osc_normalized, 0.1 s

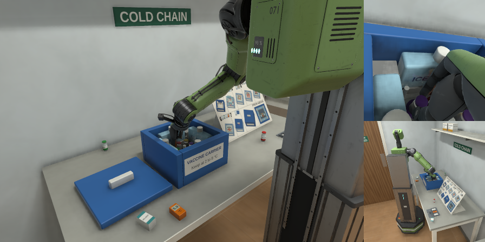R 211 -437 82, 20 -4 -98, -29 -96 -1, 11, tips 16 27 125, 16 62 126, 6 45 63, -10 43 55. Base. Camera 428 387 548, -28 -88 -39, -95 32 -4

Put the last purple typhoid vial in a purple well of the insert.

[0.000, -0.002, 0.005, 0.000, 0.000, 0.000, 0.62, -0.007, -0.012, 0.000, -0.006, 0.028, -0.001, 0.000, 0.000, 0.013, 0.000, -0.006, 0.019, 0.000, 0.000, 0.000]
